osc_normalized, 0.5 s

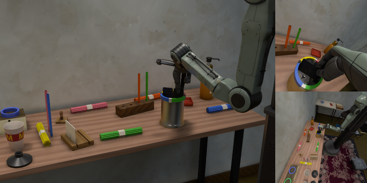R 521 -72 187, 8 -5 -100, 55 -83 8, 0, tips 20 46 148, 31 63 151, 8 63 149, -14 46 72. Camera -665 1116 814, 73 -58 -36, -62 -79 0

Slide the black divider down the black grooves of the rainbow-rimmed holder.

[0.001, 0.000, -0.075, 0.000, 0.000, 0.000, 0.99, -0.003, -0.047, 0.005, 0.004, 0.034, 0.012, 0.004, 0.023, 0.006, 0.000, -0.006, -0.011]
